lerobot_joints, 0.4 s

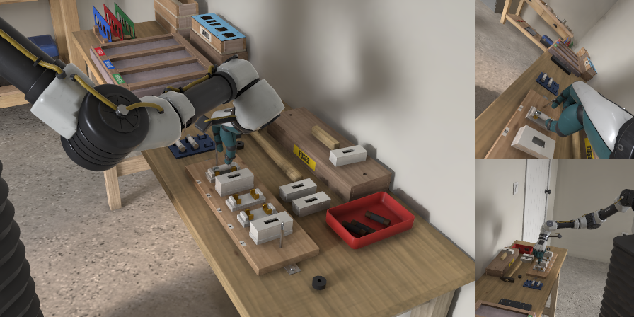R joints 7 47 77 89 -65 -70, 432 -436 881, 13 11 -99, 64 75 17, 15, tips 15 25 125, 15 65 126, 7 44 65, -10 43 56, -22 41 52. Torso joints 462. Base. Camera -443 -849 1504, 77 33 -55, 41 -91 1
{"j1.pos": 6.6, "j2.pos": 47.2, "j3.pos": 76.9, "j4.pos": 88.9, "j5.pos": -64.8, "j6.pos": -70.2, "grip.pos": 15, "thumb_x.pos": 14.6, "thumb_y.pos": 25.1, "thumb_z.pos": 124.8, "index_x.pos": 15.3, "index_y.pos": 65.4, "index_z.pos": 125.6, "middle_x.pos": 6.9, "middle_y.pos": 44.3, "middle_z.pos": 64.7, "ring_x.pos": -10.1, "ring_y.pos": 42.6, "ring_z.pos": 56.4, "little_x.pos": -22.2, "little_y.pos": 41.4, "little_z.pos": 51.5, "t1.pos": 461.9, "forward.pos": 0.0, "left.pos": 0.0, "turn_left.pos": 0.0}

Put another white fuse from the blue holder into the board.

{"j1.pos": 1.1, "j2.pos": 48.8, "j3.pos": 89.6, "j4.pos": 80.5, "j5.pos": -56.4, "j6.pos": -49.5, "grip.pos": 11, "thumb_x.pos": 15.5, "thumb_y.pos": 28.5, "thumb_z.pos": 124.5, "index_x.pos": 15.0, "index_y.pos": 65.3, "index_z.pos": 124.9, "middle_x.pos": 5.9, "middle_y.pos": 43.5, "middle_z.pos": 72.0, "ring_x.pos": -10.0, "ring_y.pos": 38.9, "ring_z.pos": 63.2, "little_x.pos": -21.3, "little_y.pos": 39.3, "little_z.pos": 58.7, "t1.pos": 461.9, "forward.pos": 0.0, "left.pos": 0.1, "turn_left.pos": 0.0}
